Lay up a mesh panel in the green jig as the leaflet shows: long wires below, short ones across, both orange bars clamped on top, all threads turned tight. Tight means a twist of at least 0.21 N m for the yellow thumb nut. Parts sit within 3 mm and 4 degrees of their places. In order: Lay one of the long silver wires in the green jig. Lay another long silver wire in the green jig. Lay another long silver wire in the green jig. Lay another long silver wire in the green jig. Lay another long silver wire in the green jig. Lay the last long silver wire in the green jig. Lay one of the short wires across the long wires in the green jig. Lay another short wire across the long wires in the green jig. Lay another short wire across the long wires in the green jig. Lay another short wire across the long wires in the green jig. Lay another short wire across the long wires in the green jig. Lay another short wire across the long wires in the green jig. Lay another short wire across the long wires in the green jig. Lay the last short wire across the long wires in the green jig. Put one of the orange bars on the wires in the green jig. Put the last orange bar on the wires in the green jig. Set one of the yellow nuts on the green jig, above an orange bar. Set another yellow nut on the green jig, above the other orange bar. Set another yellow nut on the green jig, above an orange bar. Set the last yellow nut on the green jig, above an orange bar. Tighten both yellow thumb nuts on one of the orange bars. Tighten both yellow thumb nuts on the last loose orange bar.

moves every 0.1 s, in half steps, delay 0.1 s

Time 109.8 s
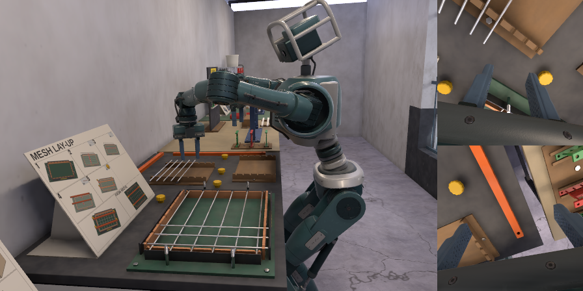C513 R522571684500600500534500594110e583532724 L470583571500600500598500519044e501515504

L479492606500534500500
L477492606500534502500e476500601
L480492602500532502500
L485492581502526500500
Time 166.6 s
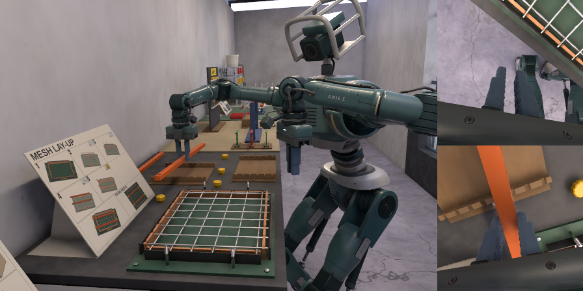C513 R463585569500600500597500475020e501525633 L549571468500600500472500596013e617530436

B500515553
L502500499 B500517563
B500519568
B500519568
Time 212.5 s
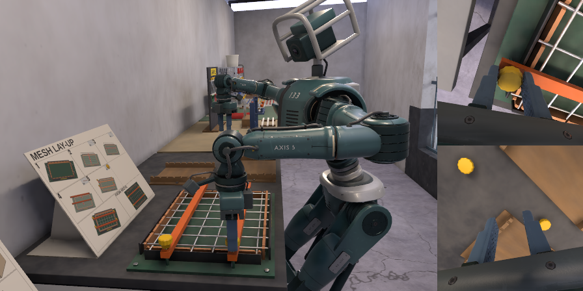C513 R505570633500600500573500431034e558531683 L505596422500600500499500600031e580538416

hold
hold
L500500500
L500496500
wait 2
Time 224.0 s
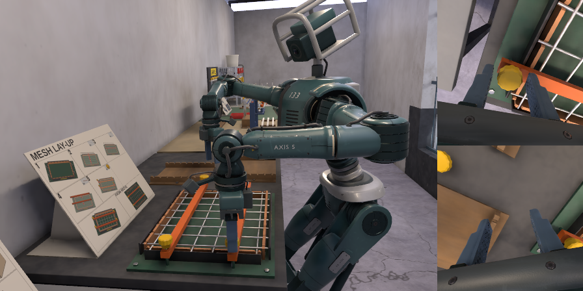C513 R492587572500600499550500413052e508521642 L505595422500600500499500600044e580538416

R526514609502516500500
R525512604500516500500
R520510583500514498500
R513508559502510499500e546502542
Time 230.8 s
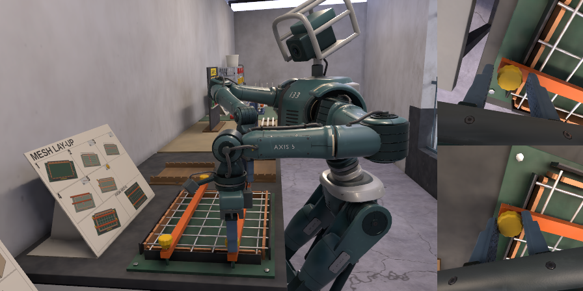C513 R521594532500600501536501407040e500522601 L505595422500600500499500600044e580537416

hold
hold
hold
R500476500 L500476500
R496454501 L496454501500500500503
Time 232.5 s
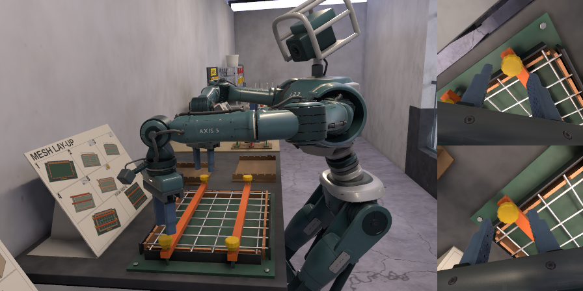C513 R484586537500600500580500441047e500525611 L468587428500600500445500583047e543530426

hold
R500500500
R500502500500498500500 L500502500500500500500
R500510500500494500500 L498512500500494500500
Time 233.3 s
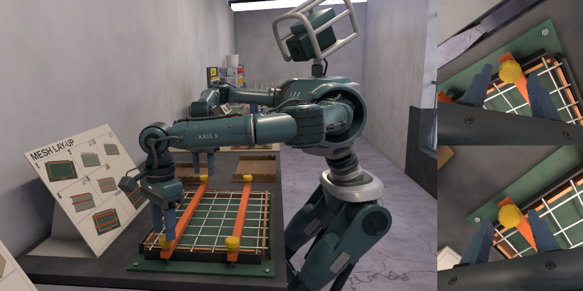C513 R484590537500600500585500448047e499527611 L468591427500600500438500579047e543531426

R500520500500486500500 L500520500500486500500
R500518500500488500500 L500520500500488500500
R500516500500482500500 L500516500500484500500
R500510500500454500500 L500508500500460500500
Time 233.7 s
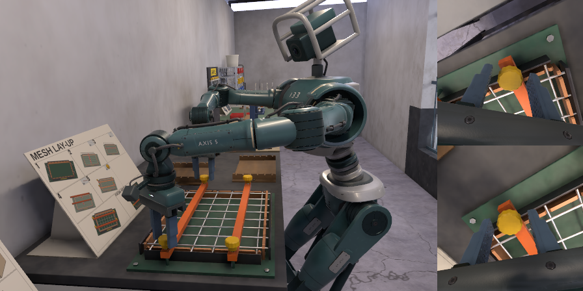C513 R484594538500600500590500457047e499529610 L468595427500600500430500572047e543533426

R500502500500424500500 L500502500500432500500
R500500500500408500500 L500500500500418500500
R500500500500406500500 L500500500500424500500e498492501
R500500500500404500500 L500500500502452500500
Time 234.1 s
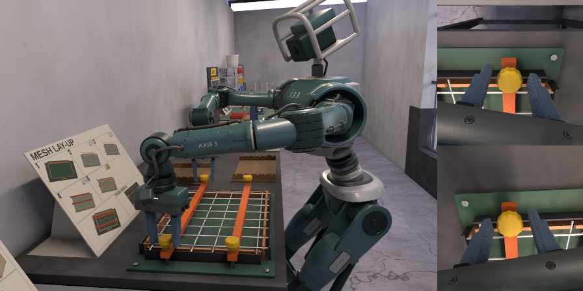C513 R484595537500600500598500521047e499531610 L468596427500600499403500524047e543533427

R500498500500406500500
R500500500500406500500 L500500500500498500500
R500500500500404500500e500498500
R500500500500404498500
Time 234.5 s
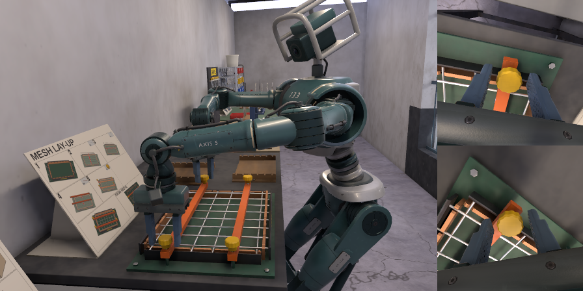C513 R484595538500600500561500579047e499532611 L468596427500600500401500517047e543532427

R500500500500412498500
R500500500500446500500
R500500500500480500500
hold
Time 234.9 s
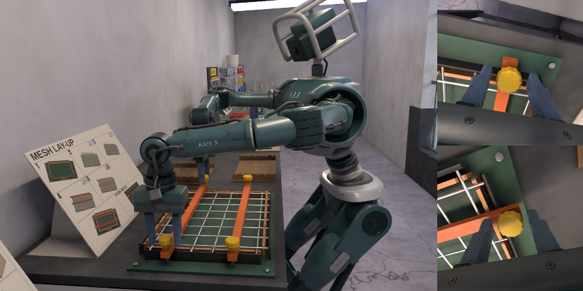C513 R484595538500600500523500597047e499532611 L468596427500600500401500517047e543532427

hold
R500500500500500500460 L500500500500500500460
R500500500500500500460 L500500500500500500460
R500500500500500500460 L500500500500500500460
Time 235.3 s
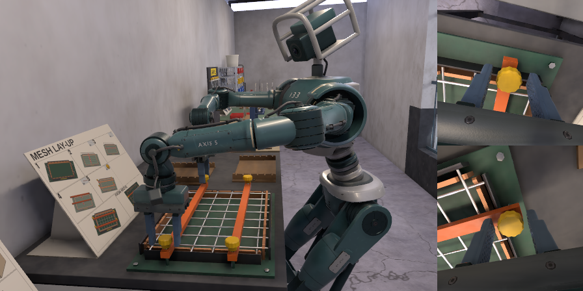C513 R484595537500600500523500597035e499532610 L468596427500600500401500517037e543532427

R500500500500500500465 L500500500500500500463
hold
hold
R500500498498508500500 L500500500500506500500
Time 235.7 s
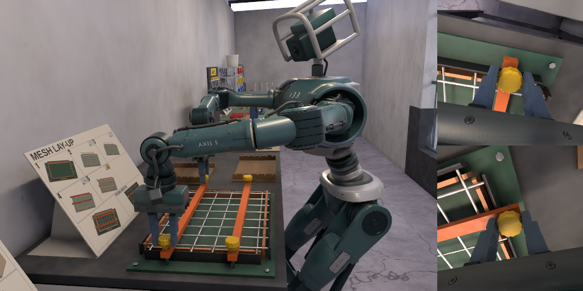C513 R484595538500600500523500597031e499532611 L468596427500600500401500517031e543532427

R500500498500544500500 L500500500500544500500
R500500498500584500500 L500500500500584500500
R500500500500602502500 L500500500500602500500
R500500498500606502500 L500500500500606500500
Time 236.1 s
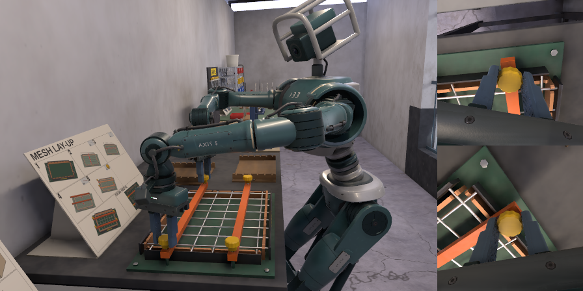C513 R484595538500600500568500574031e499532611 L468596427500600500422500563031e543533426

R500500498500606500500 L500500500500606500500e498498501
R500500500500606502500 L500500498500606502500
R500500500500606502500e500490498 L500500498498606501500
R500500500500608500500 L500500498498606501500
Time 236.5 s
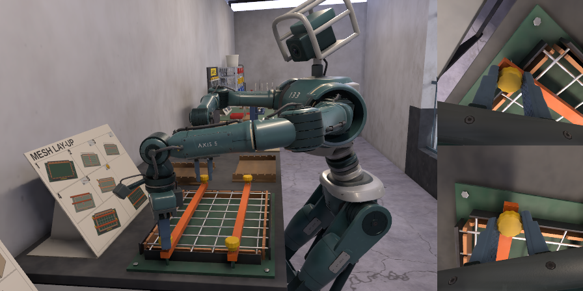C513 R484595538500600500600500503031e499531610 L468596428500600500491500600031e543533427

R500500500500606500500 L501500496498606501500
R502500500501606502500 L501500496498608501500e498500500
R502500500502606500500 L501500496498606501500
R502500500502608500500 L501500496498606501500
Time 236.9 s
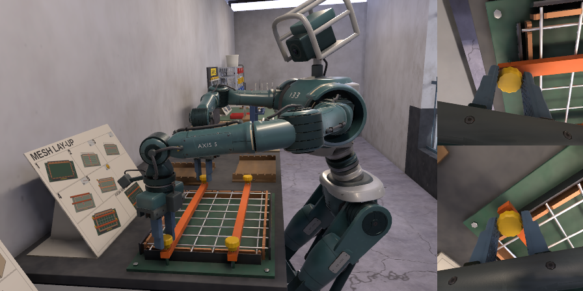C513 R484595538500600500573500432031e499530610 L468596428500600501564499577031e543534427

R502500500502608500500e501486496 L499500494498606501500e498498501
R502500499502606500500 L499500494498606501500
R502500499502606500500 L499500494497606503500
R502500499502606500500 L499500494499606504500
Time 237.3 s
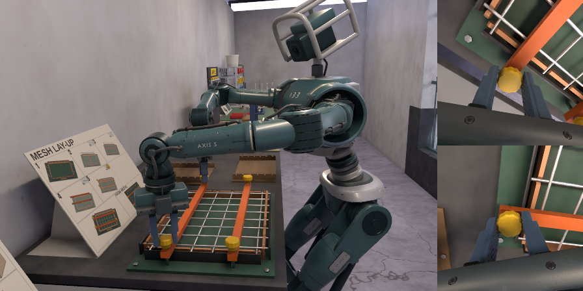C513 R484595538500600500502500400031e499527610 L468596428501600501600499508031e542534427

R502500499502606500500 L497500493499606504500e502498499
R502500499502606500500 L497500493499606504500
R502500499502606499500 L497500493499606504500
R503500497500606498500 L496500493499606504500
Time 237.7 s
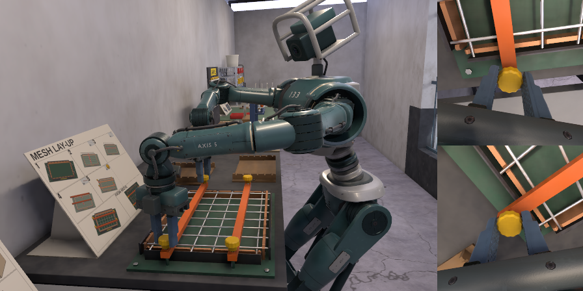C513 R484595538500600500430500428031e499525610 L468596428502600500576499435031e542535427

R503500497500606498500 L495500495499606504500e504498499
R503500497500600498500 L495500495501600504500
R503500497500562498500 L495500495501562504500
R501500496500524498500
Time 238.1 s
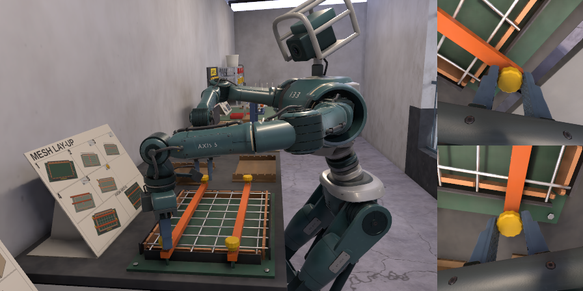C513 R484595538500600500401500486031e500524609 L468596428501600500520500402031e543535426

hold
hold
R501500496500498498512 L495500497501500502512
hold
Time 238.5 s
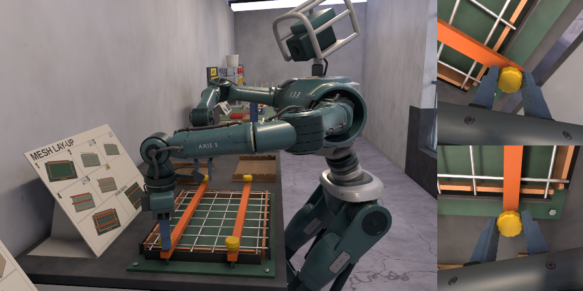C513 R484595538500600500401500488037e500523609 L468596428501600500518500402035e543535426

hold
R502500500500500500500
R502500500500476500500 L500500500500474500500
R500500500500432500500 L500500500500430500500
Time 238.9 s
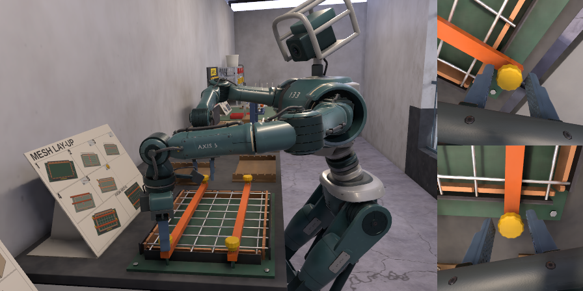C513 R484595537500600500402500481043e500524609 L468596427500600500525500403043e543535426

R498500501500400500500 L500500500500400500500e500496500
R500500502500392500500e500504502 L500500500500392500500
R500500500498390500500 L500500500500390500500
R500500498498390500500 L500500500500390498500
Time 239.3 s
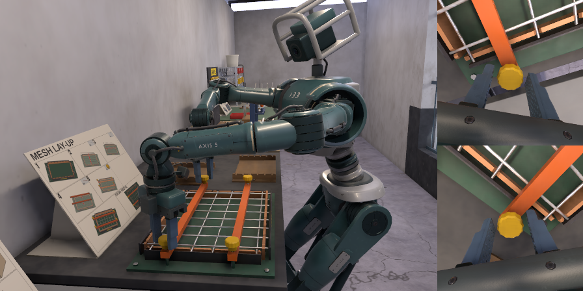C513 R484595538500600500443500418043e500525609 L468596427500600500586500449043e543534426

R500500500500390500500 L500500500500390498500
R500500500500390500500 L500500500500390500500e502492500
R500500500500392500500 L500500500502392500500
R500500500500392500500 L500500500502392500500
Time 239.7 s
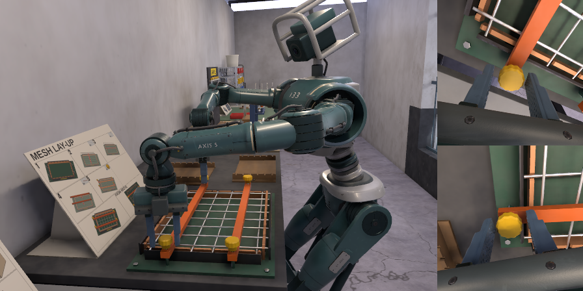C513 R484595537500600500511500401043e499527610 L468596427500600500598500517043e543534426

R500500500500388500500 L500502500500388498500
R500502500500390500500 L500500500500390498500
R500500500500390500500 L500500502500390500500e502494500
R500500500500392500500 L500500500500390500500
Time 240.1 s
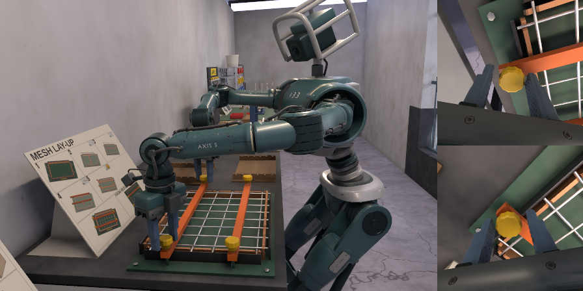C513 R484595537500600500586500449043e499530610 L468596427500600500545500589043e543534426

R500500500498390500500 L500498500502390500500
R500500500500390500500 L500500500502390500500
R500500500500388500500 L500502500500390498500e500496502
R500500500500388500500 L500500500500390498500
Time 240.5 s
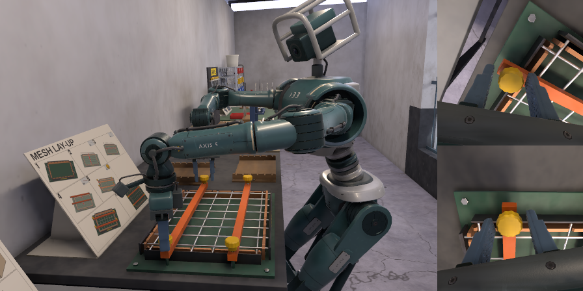C513 R484595537500600500596500528043e499531610 L468596427500600500466500594043e543534427

R498500501500390500500 L500498500500388500500
R500500500500390500500 L500500498502388500500e504496499
R500500500500390498500 L500500500502390500500
R500500500500390498500 L500500500500390500500
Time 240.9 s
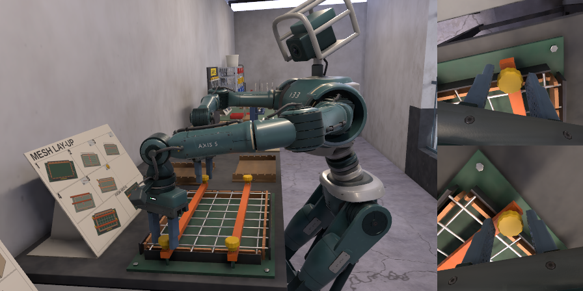C513 R484595538500600500544500590043e499533611 L468596427500600500408500538043e543533427

R500500500500390500500 L502502500500390498500
R500500498500390500500 L500500500500392498500e500496502
R500500500500390500500 L500498500500390500500
R500500500500390500500 L500500500500388500500
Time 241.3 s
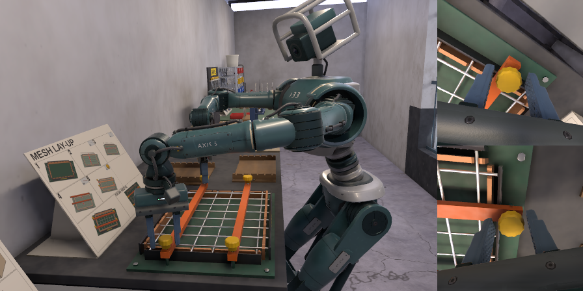C513 R484595537500600500474500597043e499534611 L468596427500600500405500469043e542533427

R500500500500390500500 L500502500502390500500e500496500
R500500500500388500500 L500500500502390500500
R500500500500414500500 L500498500500414500500
R500500500500458500500 L500500500500456500500
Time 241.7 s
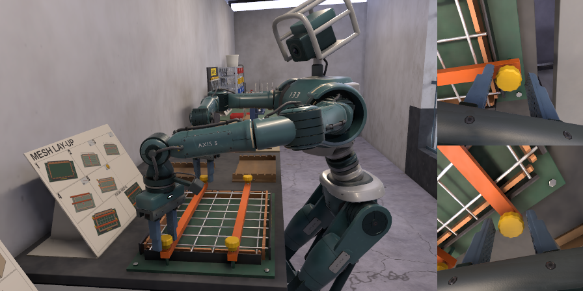C513 R484595538500600500410500544043e499535611 L468596427500600500462500408043e543532427

hold
hold
R500500500500500500460 L500500500500502500460
R500500500500500500460 L500500500500502500460
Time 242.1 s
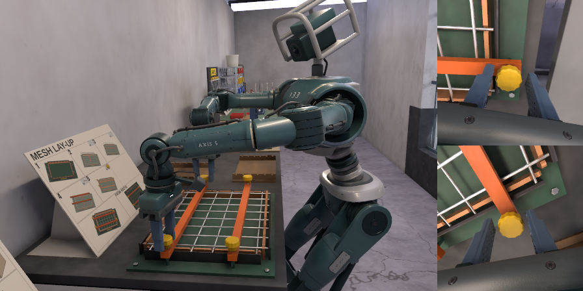C513 R484595537500600500408500539041e499535611 L468596427500600500467500406041e543532427

R500500500500500500460 L500500500500500500460
hold
R502500499500508500500 L499500496500508500500
R502500499500546500500e500490498 L499500496498546500500
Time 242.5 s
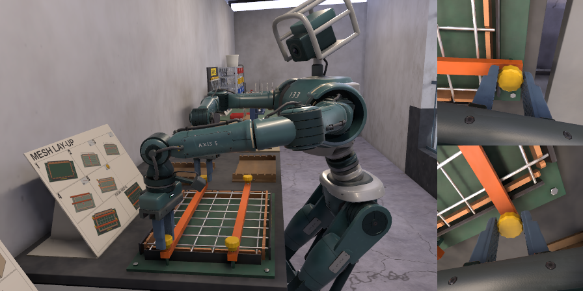C513 R484595538500600500409500542031e499535611 L468596428500600501464501407031e543532427

R502500499500586498500 L499500496498586501500
R502500499500606500500 L499500496500606502500e500498500
R502500499500612500500 L499500496498610501500
R502500499500612500500 L499500496498610501500
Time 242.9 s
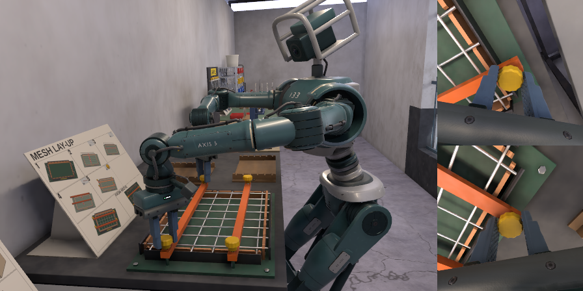C513 R484595538500600500458500591031e499533611 L468596428501600500412501452031e542533427

R502500499500612500500 L499500496500612502500
R502500499500610500500 L497500495500612502500e502496500
R502500499500612500500 L497500495499614504500
R503500497500612500500 L497500495499612504500
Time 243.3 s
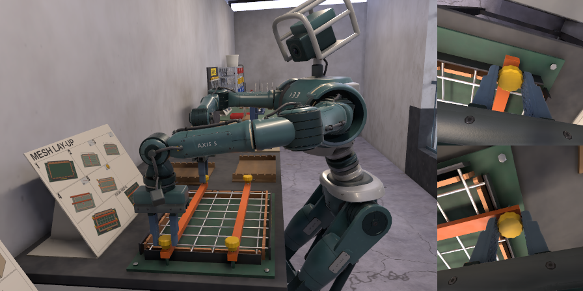C513 R484595538500600500539500592031e499532611 L468596428501600500406501533031e542533427

R503500497500610500500 L497500495499610504500
R503500497500610500500 L497500495499610504500
R503500497500612500500 L497500495499612504500e502496499
R503500497500612500500 L497500495499612504500
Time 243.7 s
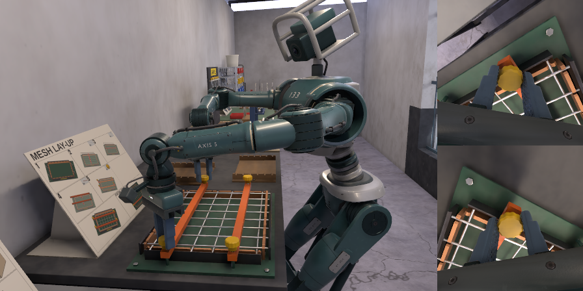C513 R484595538500600500594500534031e499532611 L468596428501600500460501592031e543533427

R501500496500610500500e501488496 L497500497500610502500
R501500496500612500500 L497500497500612502500
R501500496500612500500 L497500497500612502500
R501500496500612500500 L497500497500612502500
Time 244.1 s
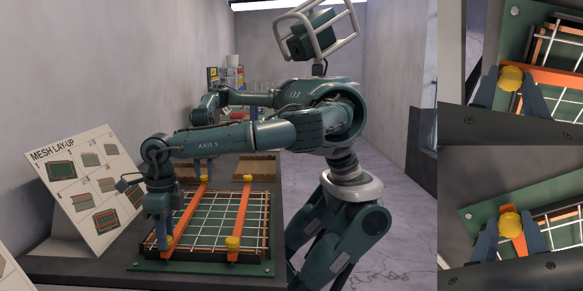C513 R484595538500600500589500455031e499530611 L468597428501600500539500592031e543534426

R501500496500612500500 L497500497500612502500e500500500
R501500496500610500500 L497500497500612502500
R500500498500612500500 L497500497500612502500
R499500498500610500500 L497500497500610502500e500500500
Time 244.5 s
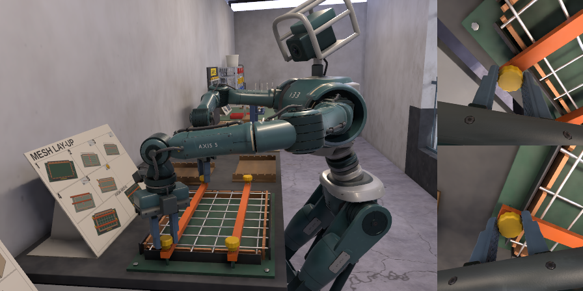C513 R484595538500600500528500404031e499529610 L468597428501600500594500534031e543535426

R499500498500612500500 L497500497500612502500
R499500498502612500500e502484492 L499500498500612502500
R500500498502612500500 L499500498500614502500
R500500500500612500500 L499500498500612502500e498500500
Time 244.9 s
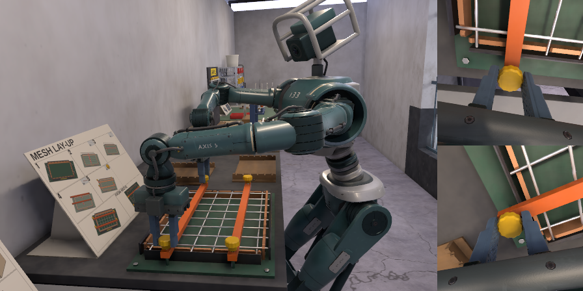C513 R484595538500600500448500415031e499526610 L468597428501600500589499454031e543535426

R500500500500610500500 L499500498500610502500
R500500500502610500500 L499500498500612502500
R500500500502604499500 L499500498500604502500e500498500
R500500500500566498500 L499500498500566502500
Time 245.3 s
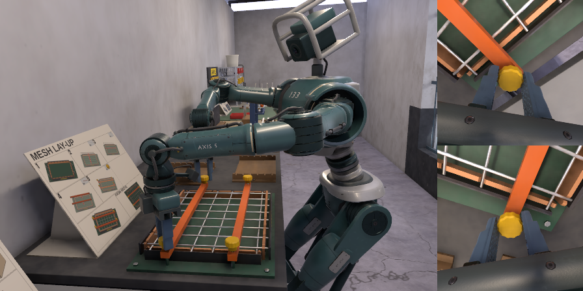C513 R484595537500600500402500478031e500524609 L468597428501600500528500404031e543535427

R500500500500524500500
hold
hold
R500500500500500498512 L499500496501500502512
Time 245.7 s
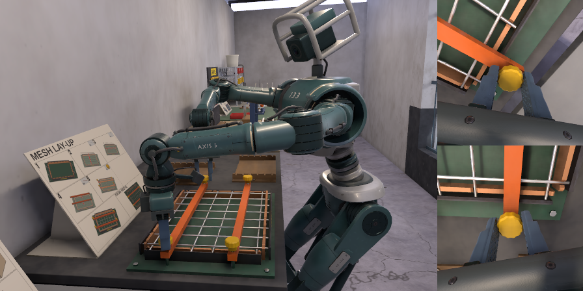C513 R484595537500600500401500488031e500524609 L468597428501600500518500402031e543535427

hold
R500500500500500500500
hold
R500500500500492500500 L500500502500492500500
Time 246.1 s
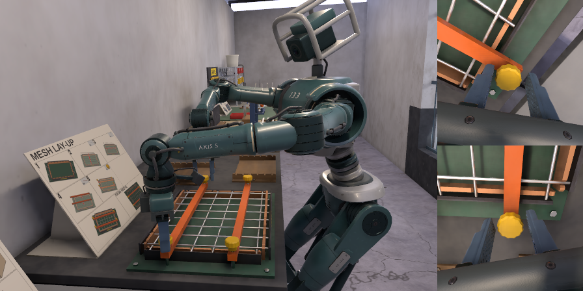C513 R484595537500600500401500488043e500524609 L468597427500600500518500402043e543535426

R500500500500454500500 L500500502500454500500
R500500500500414500500 L500500500500412498500
R500500500500394500500 L500500500500394498500
R500500500500390500500 L500500500500390500500e500496500
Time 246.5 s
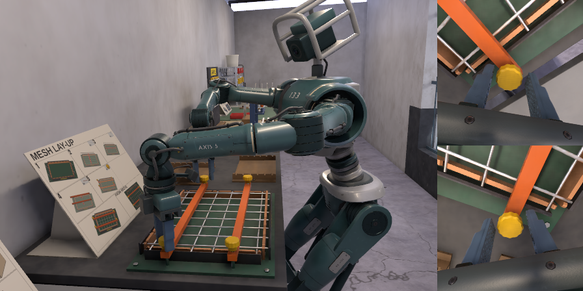C513 R484595538500600500414500448043e500525609 L468597427500600500557500418043e543535426

R500500500500388500500 L500500500500388500500
R500500500500390500500 L500498500500390500500
R500500500500390500500 L500500500502390499500e498496501
R500500500498392500500 L500500500502392500500
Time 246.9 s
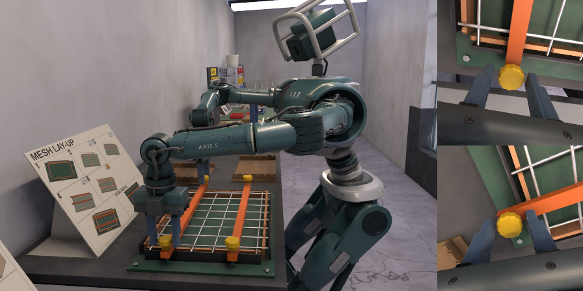C513 R484595538500600500490500400043e499528610 L468597427500600500600500497043e543534426

R500500500498390500500 L500500500500390500500
R500502500500388500500 L500500500500388498500
R500500500500388500500 L500500500500388498500e495494503
R500500500500390500500 L500500500500390500500
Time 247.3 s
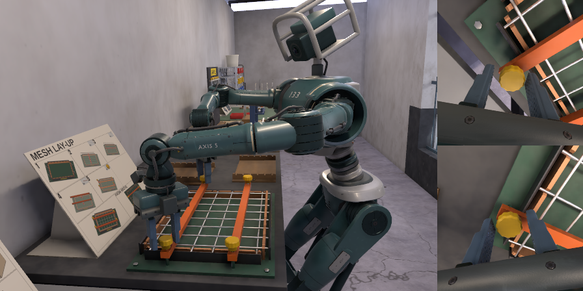C513 R484595537500600500567500425043e499530610 L468597427500600500570500571043e543534427

R500500500500392500500e500500500 L500500500502390500500
R500500500500390500500 L500500500502390500500
R500500500500390500500 L500500500500390498500
R500500500500390500500 L502500500500390498500
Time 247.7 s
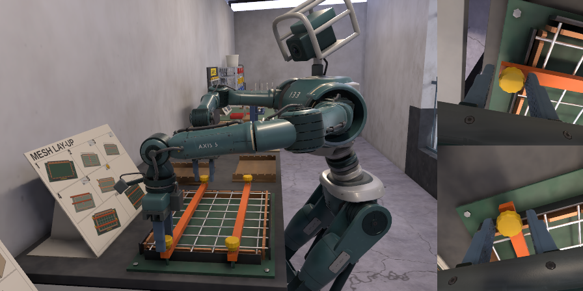C513 R484595537500600500600500498043e499531610 L468597427500600500495500600043e543534427

R500500500500390500500 L500500500500390500500e502494500
R500500500500390498500 L500500500502390500500
R500500500500390498500 L500500502502390500500
R500500500498390500500 L500502500500390498500
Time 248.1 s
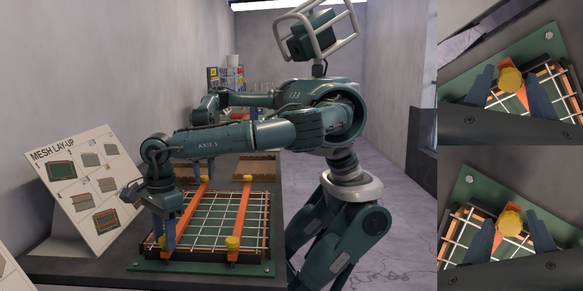C513 R484595538500600500577500564043e499532610 L468596427500600500431500572043e543533427

R500500500498388500500 L500500500500390500500e500496500
R500500500500390500500 L500498500500390500500
R500500498500392500500 L500500498502390500500
R500500498500390500500 L500502500502390500500e500496500
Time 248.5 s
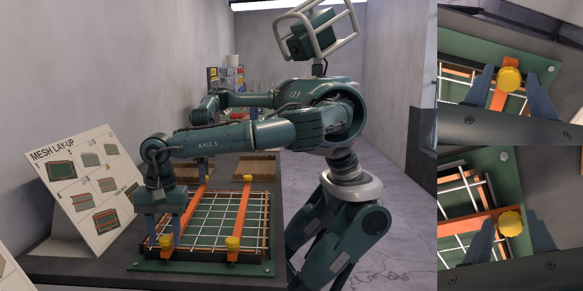C513 R484595537500600500495500600043e499533611 L468597427500600500401500488043e543533427

R500500500500390500500 L500500500500390500500
R500500502500390500500 L500498502500390498500
R500500502500390500500 L500500500502390499500
R500500500500398500500 L500500500500398500500e502492500
